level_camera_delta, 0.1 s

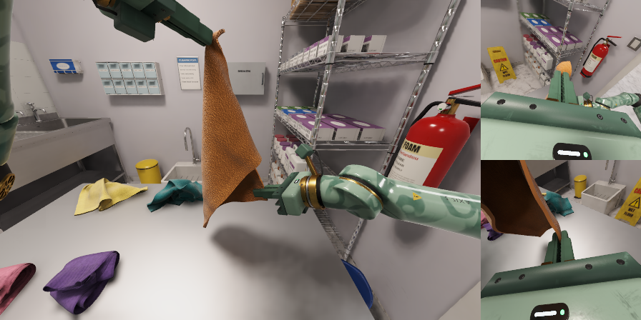R 49 249 341, -73 40 55, 60 -1 80, 4. L -62 -73 323, 64 28 72, 75 0 -66, 3. Base. Head 0 25. Camera 1244, 0 42 91, 100 0 0

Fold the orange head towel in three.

R530486502492492488501 L488504493498504502499
